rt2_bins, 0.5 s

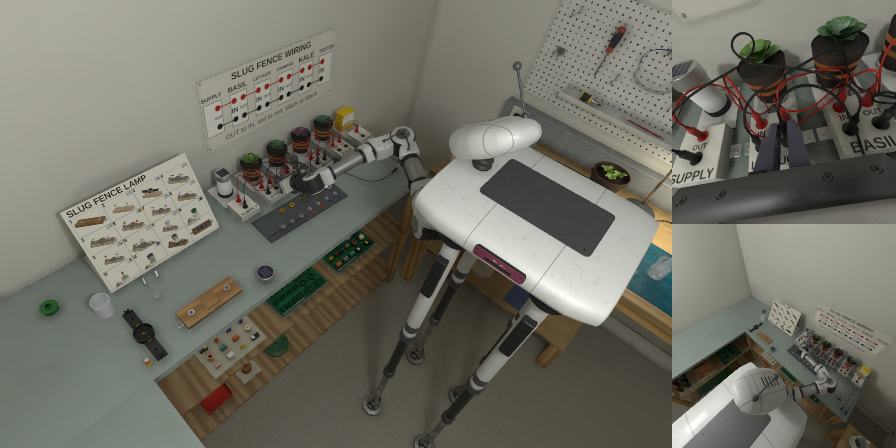R 844 107 927, 83 -2 -55, -3 -100 -1, 10. Base. Camera -95 968 2166, 39 -53 -76, -74 -67 9

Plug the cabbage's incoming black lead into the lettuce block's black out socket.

0 129 128 118 128 130 128 254 128 128 128
